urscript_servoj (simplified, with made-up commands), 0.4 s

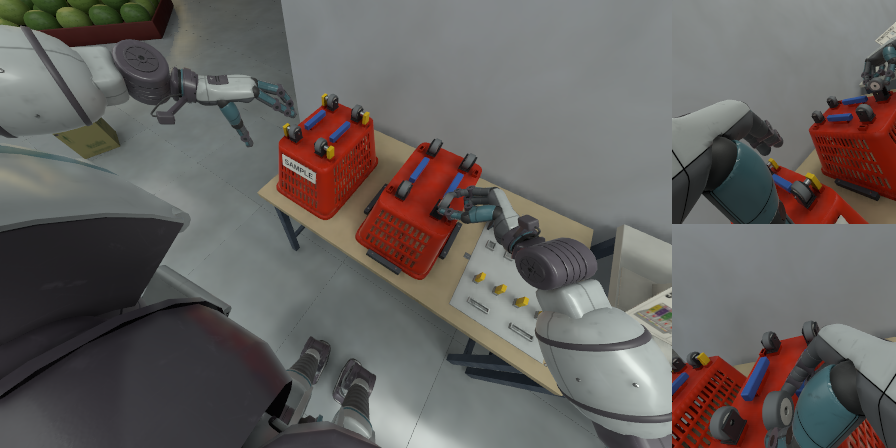R joints 17 45 -25 128 39 -43 75, 559 -81 307, 12 82 -56, 99 -15 0, 26, tips 21 25 153, 22 87 155, 9 55 80. L joints 84 105 -89 123 141 -25 -63, 481 430 417, 31 -29 -91, -68 60 -42, 119, tips 21 14 152, 30 -130 154, 6 -130 154. Torso joints 552. Base. Camera 108 31 808, 43 23 -87, 47 -88 0
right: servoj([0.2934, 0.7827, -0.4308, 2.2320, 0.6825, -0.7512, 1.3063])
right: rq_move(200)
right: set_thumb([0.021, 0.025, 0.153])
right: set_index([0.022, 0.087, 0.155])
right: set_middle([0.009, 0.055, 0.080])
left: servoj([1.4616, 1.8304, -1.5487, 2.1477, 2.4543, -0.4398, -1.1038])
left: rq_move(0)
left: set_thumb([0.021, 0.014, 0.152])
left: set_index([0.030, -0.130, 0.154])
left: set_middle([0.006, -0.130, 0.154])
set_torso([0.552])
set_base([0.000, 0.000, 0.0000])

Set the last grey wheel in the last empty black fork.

right: servoj([0.2760, 0.7752, -0.4397, 2.2088, 0.6733, -0.7210, 1.2885])
right: rq_move(233)
right: set_thumb([0.022, 0.043, 0.149])
right: set_index([0.024, 0.071, 0.151])
right: set_middle([0.009, 0.055, 0.079])
